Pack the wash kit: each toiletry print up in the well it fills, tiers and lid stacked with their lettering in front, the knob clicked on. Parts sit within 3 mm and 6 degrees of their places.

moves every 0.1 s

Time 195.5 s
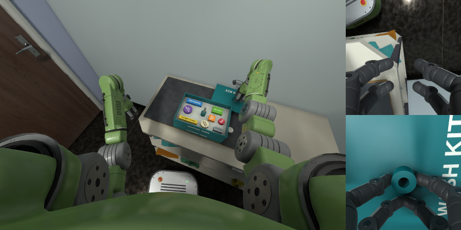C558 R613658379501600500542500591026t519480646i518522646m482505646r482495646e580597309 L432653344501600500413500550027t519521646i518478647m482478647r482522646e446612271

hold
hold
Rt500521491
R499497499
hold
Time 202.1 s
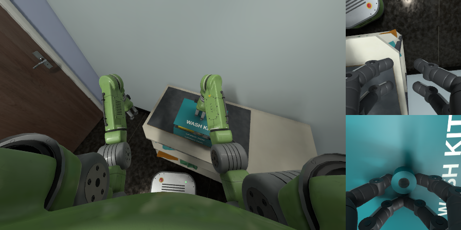C558 R541654346500600500463500407026t519480646i518522646m482505646r482495646e547606270 L432653344501600500413501550027t519521646i518478647m482478647r482522646e446611271

hold
hold
hold
hold
hold
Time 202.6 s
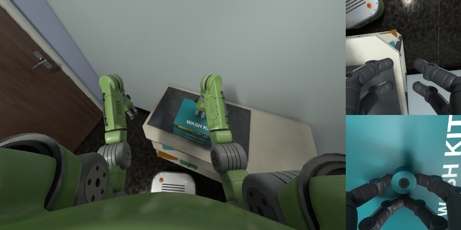C558 R541654346500600500463500407026t519480646i518522646m482505646r482495646e547607270 L432653344501600500413501550027t519521646i518478647m482478647r482522646e446611271

R501498498
hold
hold
hold
R500500499500499500500
R501501499
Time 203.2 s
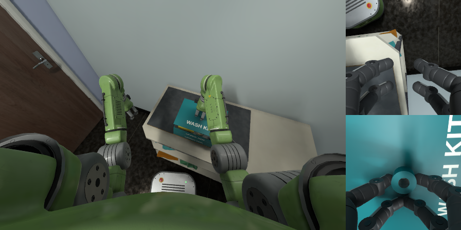C558 R541655345499600500464499407026t519480646i518522646m482505646r482495646e547607270 L432653344501600500413501550027t519521646i518478647m482478647r482522646e446611271

R502504499499500500500
R501506499499500500500
R500507499
R500506499
R500504499
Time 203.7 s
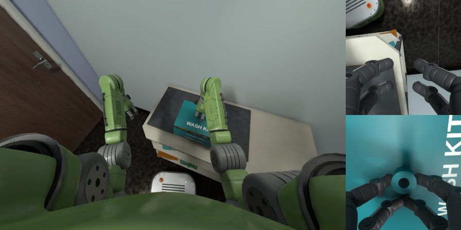C558 R542659346499600499464498407026t519480646i518522646m482505646r482495646e548609270 L432653344501600500413501550027t519521646i518478647m482478647r482522646e446611271

R501503499
hold
hold
hold
R500502499t500520492
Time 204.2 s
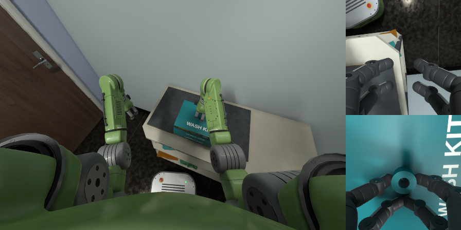C558 R542660346499600499464498407026t519480646i518522646m482505646r482495646e548610270 L432653344501600500413501550027t519521646i518478647m482478647r482522646e446611271

R500506498
R500511498499501500500
R500512498
R500509499500501499500
R500505499
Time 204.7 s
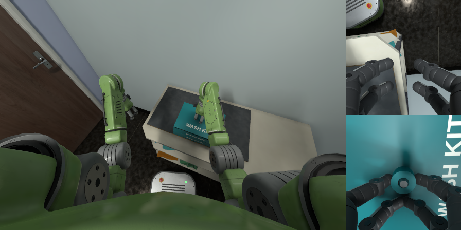C558 R542666345500600498463498407026t519480646i518521646m482505646r482495646e548612270 L432653344501600500413501550027t519521646i518478647m482478647r482522646e446611271

hold
R500499498
hold
hold
hold
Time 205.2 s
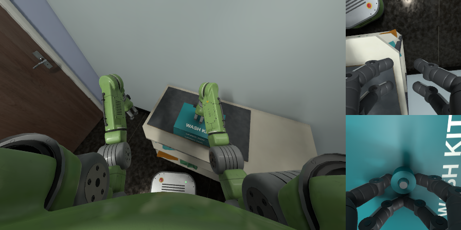C558 R542666345500600498463498407026t519480646i518521646m482505646r482495646e548613270 L432653344501600500413501550027t519521646i518478647m482478647r482522646e446611271

hold
R501498499499499501500
hold
R500500499
R500501499
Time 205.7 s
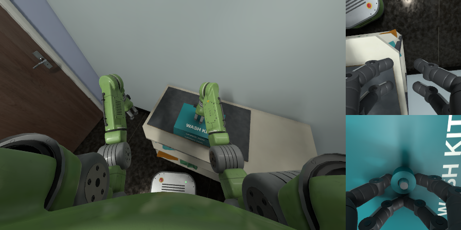C558 R542667345499600497463497407026t519480646i518521646m482505646r482495646e548613270 L432653344501600500413501550027t519521646i518478647m482478647r482522646e446611271

R500502499
R501502499
R500502498
hold
hold
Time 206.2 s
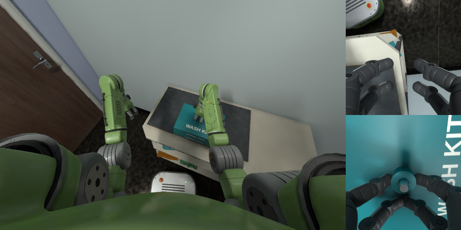C558 R542668346499600497463497407026t519480646i518521646m482505646r482495646e548614270 L432653344501600500413501550027t519521646i518478647m482478647r482522646e446612271

R501499499
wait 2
R500500499t500516494i501475489m500475486r500524486
R500499499t500505498i500491497m500491496r500509496
Rt500499500i500501500m500501500r500499500
Rt500499500i500501500r500499500
Rt500499500i500501500m500501500r500499500
R500498498t500498500i500502500m500502500r500498500
R500497498t500494500i500505500m500506500r500494500
R501495498t500490500i500509500m500515500r500485500
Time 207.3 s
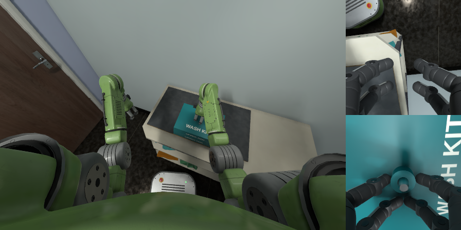C558 R542668345499600497463497407034t519475647i518525647m482508647r482491647e548613270 L432653344501600500413501550027t519521646i518478647m482478647r482522646e446612271

R502490498t500493500i500506500m500518500r500482500
R505485497t500501500i500499500m500512500r500489500
R512484493t500504500r500494500
R522486489t500505500i500495500
R534492483501501500500t500504500i500496500
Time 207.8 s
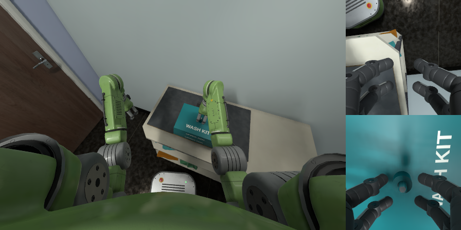C558 R547661343499600497463497407039t519472647i518528647m482524647r482476647e549610268 L432653344501600500413501550027t519521646i518478647m482478647r482522646e446611271

R543498478
R549502475501501500500
R551503474501502499500
R552505474
R551506475500501499500
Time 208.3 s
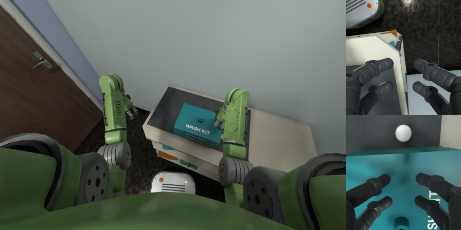C558 R572662331499600500461499408034t519475647i518525647m482524647r482475647e554611258 L432653345501600500413501550027t519521646i518478647m482478647r482522646e446611272

R543509478500501499500
R534513482
R522518489500501499500
R512522494
R504525497
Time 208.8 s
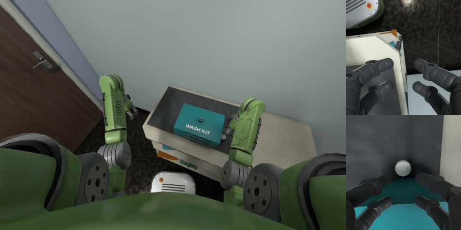C558 R587670324499600500460500409034t519475647i518525647m482524647r482475647e556615254 L432653345501600500413501550027t519521646i518478647m482478647r482522646e446612272

R501527498
R500525499
R500520499
R500514499
R499509499
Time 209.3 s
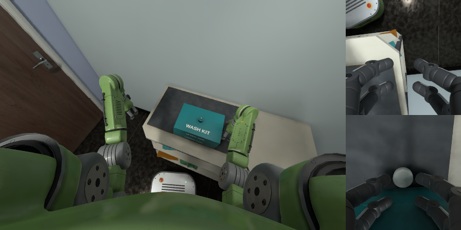C558 R588682324499600500460500409034t519475647i518525647m482524647r482475647e556620254 L432653345501600500413501550027t519521646i518478647m482478647r482522646e446612271

hold
hold
hold
R500503499
R501507499
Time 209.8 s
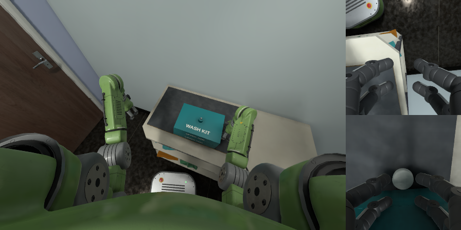C558 R588684324500600500460500409034t519475647i518525647m482524647r482475647e556620254 L432653345501600500413501550027t519521646i518478647m482478647r482522646e446612272

R501512499
R500516500
R500518500500500499500
R500516499t500503500i500497500m500496500r500504500
R500510499t500505500i500495500m500494500r500506500
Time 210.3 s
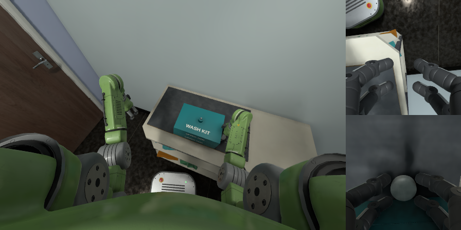C558 R588692324500600500460500409031t519477647i518524647m482523647r482477647e556623254 L432653345501600500413501550027t519521646i518478647m482478647r482522646e446612271

R500505499t500505500i500495500m500494500
Rt500505500i500495500m500494499r500506499
Rt500505500i500495500m500493499r500506499
R500500499t500505500i500495500r500506500
Rt499500500i500495500m500499500r500501500
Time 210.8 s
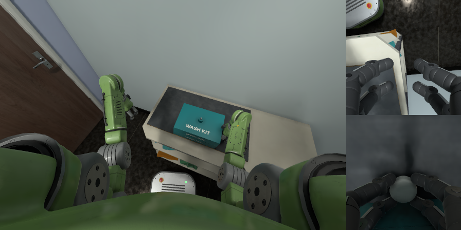C558 R588693324500600500459500409019t519483647i518518647m482516647r482483647e556624254 L432653345501600500413501550027t519521646i518478647m482478647r482522646e446612272

Rt500503498i500495498m500495498r500504498
R500499499t500509496i500488495m500487495r500512495
R500496499t500514495i500484493m500482492r500518492
R500491499t500510497i500488495m500486495r500514495
R500484499i500488495
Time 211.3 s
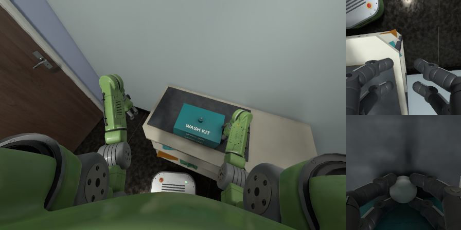C558 R588691324500600500460500409016t519484646i518516646m482514646r482485646e555623254 L432653345501600500413501550027t519521646i518478647m482478647r482522646e446611271

R500476499
R500469499m500488495
R500464499t499509496i500487495m500487495r500513495
R500462499t499511496i500485495m500485494r500515494
R499462499t499512495i500483493m500484493r500517493e501490503
